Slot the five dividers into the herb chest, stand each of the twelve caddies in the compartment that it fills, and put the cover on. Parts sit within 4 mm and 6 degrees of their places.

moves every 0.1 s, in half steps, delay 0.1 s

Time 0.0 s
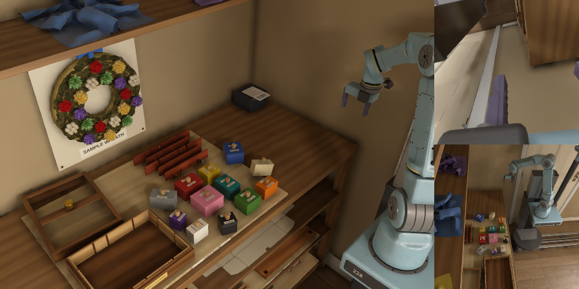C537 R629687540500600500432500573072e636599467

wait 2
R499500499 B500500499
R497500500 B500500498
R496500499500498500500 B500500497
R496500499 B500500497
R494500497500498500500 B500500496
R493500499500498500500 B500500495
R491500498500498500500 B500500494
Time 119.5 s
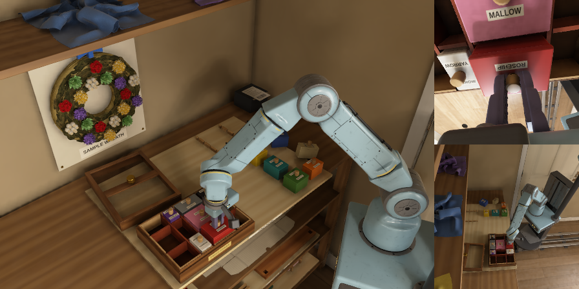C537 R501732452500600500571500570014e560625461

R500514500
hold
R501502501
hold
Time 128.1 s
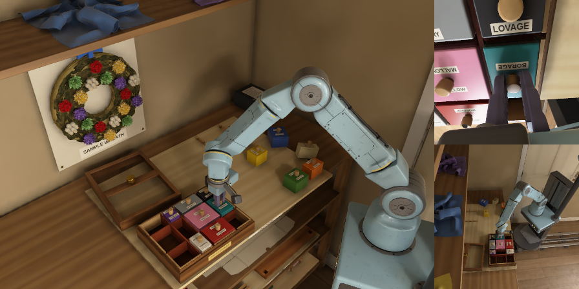C537 R503734479500600501566499575014e562627477

R500500500
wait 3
R500500500500500500514
hold
hold
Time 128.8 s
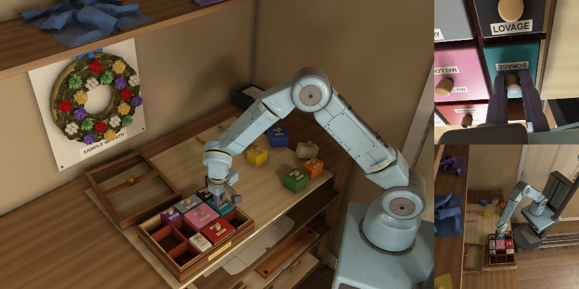C537 R503734479500600501566499575022e563626477

hold
R499496499
R496484496
R497466495
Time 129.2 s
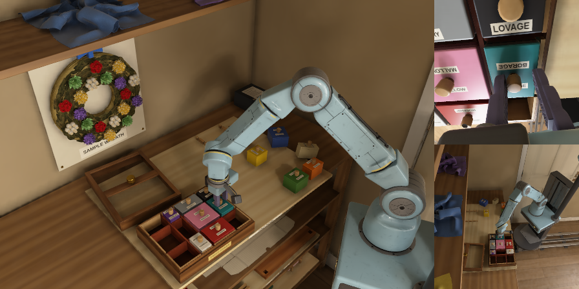C537 R503734479500600501566499575028e563626477

R507446501
R530444514500498500500
R566464535
R593484552500496500500
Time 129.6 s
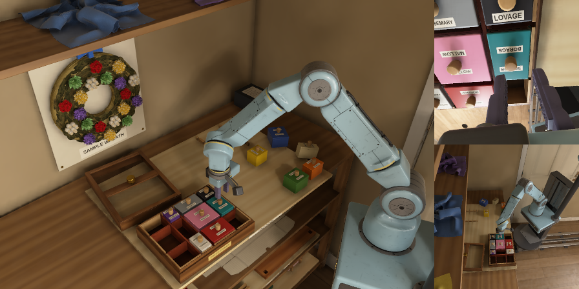C537 R507723480500600501565499576028e572618477

R608496559500496500500
R609500558499496499500
R612500561499496499500
R609500558500496500500
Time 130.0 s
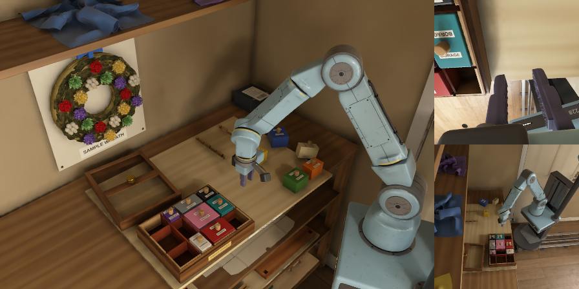C537 R530722493500600500563500577028e587610482

R608500556501496499500
R609502558501496499500
R604506555500496500500
R593512552500496500500
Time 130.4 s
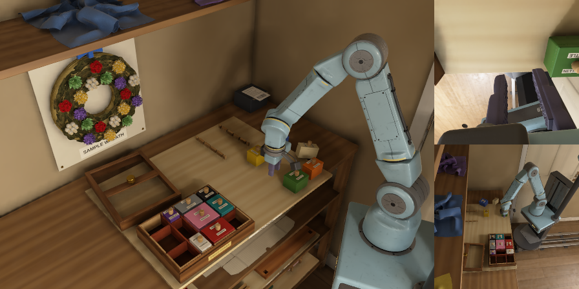C537 R551722504500600501561499579028e597606484

R585522546501496499500
R566528535
R538530521
R515526508
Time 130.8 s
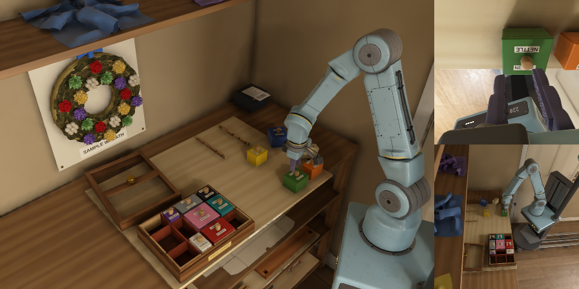C537 R569727513500600501559499581028e605605489

R504514501
R500504500
hold
hold
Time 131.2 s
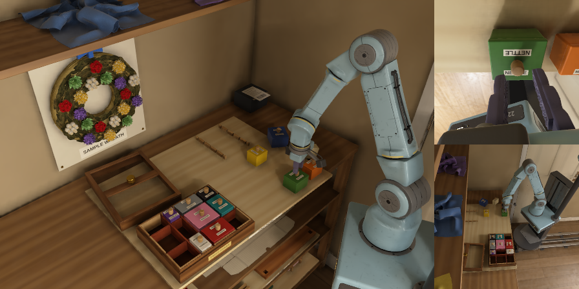C537 R571730514500600501559499581028e603607492

R500512503
R500524506
R502530507
R503526505
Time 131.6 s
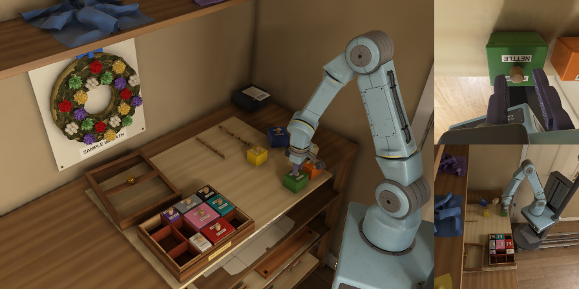C537 R571733515500600501559499581028e602608494

R502514504500498500500
hold
R500500500
hold
R500500500500500500472
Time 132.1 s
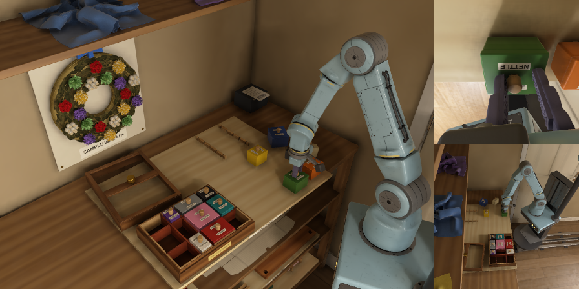C537 R572736516501600501558499581028e599610496

hold
hold
hold
hold
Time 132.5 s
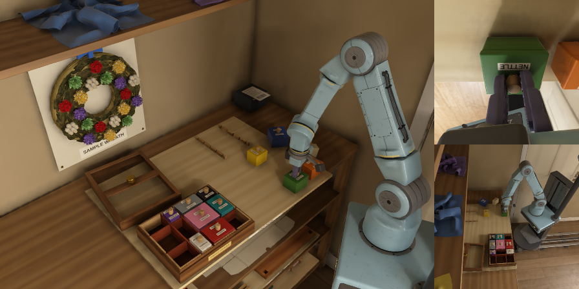C537 R572736516501600501558499581015e599610496

hold
R500496500
R500484500
R499466499
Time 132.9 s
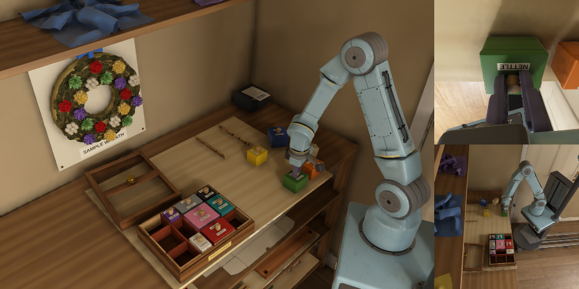C537 R572735516501600501559499581014e600609495

R493442493e544472469
R484424485e547466454
R469422469
R448432450
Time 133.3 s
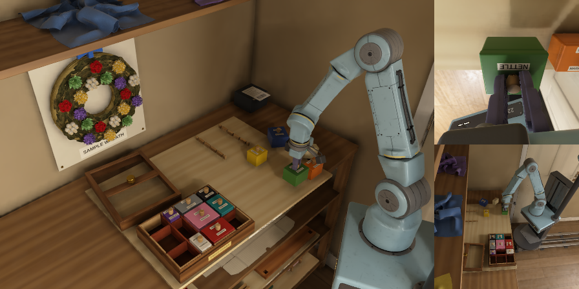C537 R569722514500600501559499581014e609603485

R429452436
R418468427
R409484419
R408494417
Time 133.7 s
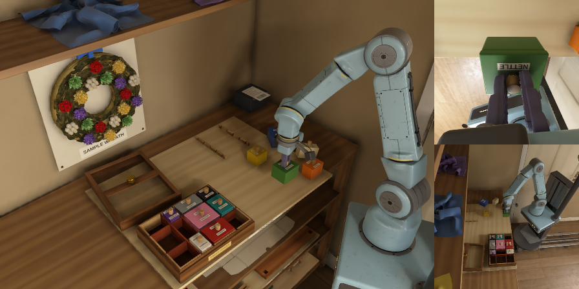C537 R556713501501600501559499581014e606601479

R406500416
R408500414499502501500
R405500414
R408500417
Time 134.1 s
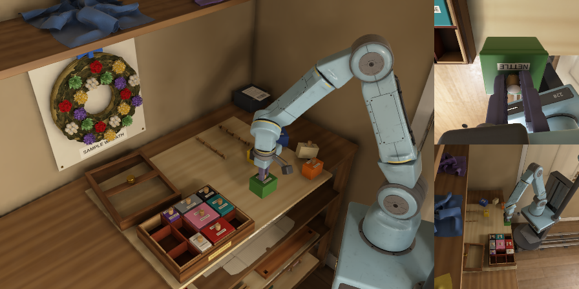C537 R535712483501600501559499581014e594605475

R406502416
R406500416
R408500417e431540478
R406500416
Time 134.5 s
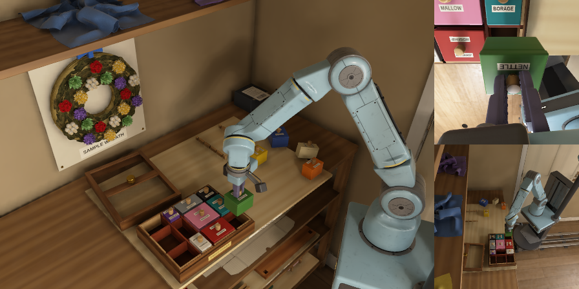C537 R512712463501600501559499581014e576613469

R405500414
R408500414
R412504418
R415508424
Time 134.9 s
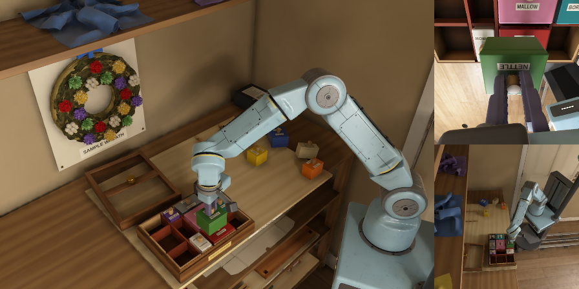C537 R492712444501600501559499580014e560625460

R426518433
R439526445
R464534471
R487534491
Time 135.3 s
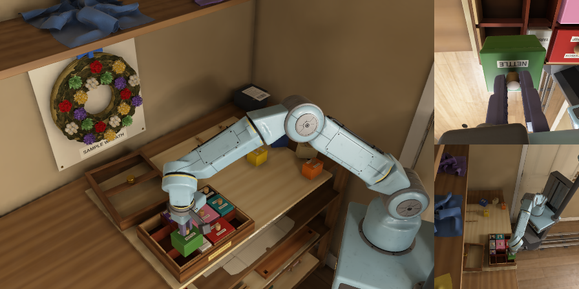C537 R478716432501600501559499580014e551635453

R499522501
hold
hold
hold
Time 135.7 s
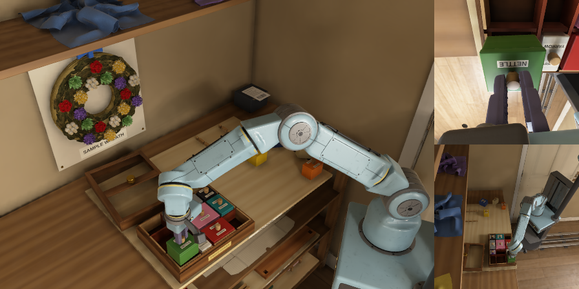C537 R476721430500600501559499580014e549638452

hold
R501508501500502500500
R501520501
R500528500
R500532500
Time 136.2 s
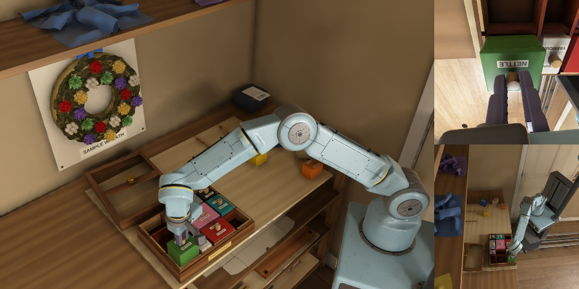C537 R477724431500600501560499580014e548640452

R500540500
R500544500
R500536500
R500524500
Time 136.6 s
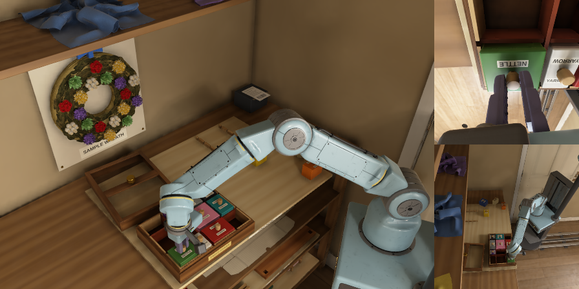C537 R477733431500600501560499580014e546643452

R500514500
hold
hold
R499502499
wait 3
R500500500
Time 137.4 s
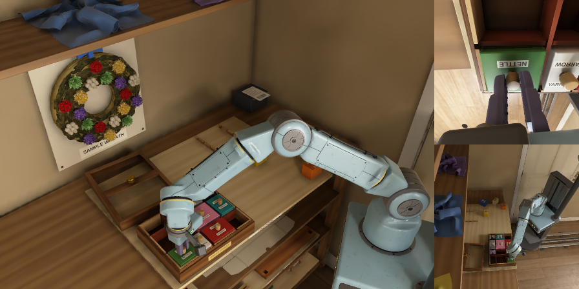C537 R477733431500600501560499580014e546644451

hold
hold
hold
R500500500500500500514
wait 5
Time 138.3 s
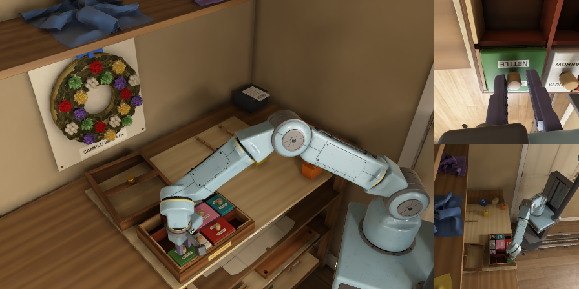C537 R477733430500600501560499580028e546643452

R499498499
R497490495
R500480500
R516472530
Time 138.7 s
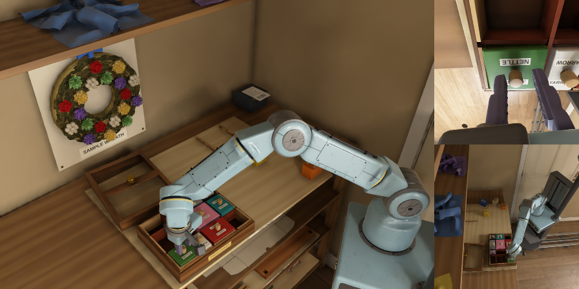C537 R476731430500600501560499580028e546643451

R535472566
R546478592
R554488608
R560496613
